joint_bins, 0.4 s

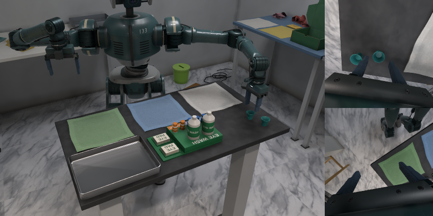R joints 103 79 -72 132 -66 110 -122, 289 -301 1025, 0 1 -100, 0 100 1, 110. L joints 79 81 -80 83 -92 89 -68, 416 545 873, 0 0 -100, -94 -35 0, 57. Torso joints 324. Base. Camera 1494 45 1575, -84 6 -54, 8 100 -1

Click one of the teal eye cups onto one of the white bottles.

128 128 128 128 128 128 128 255 121 127 125 126 128 119 128 132 128 128 128 128
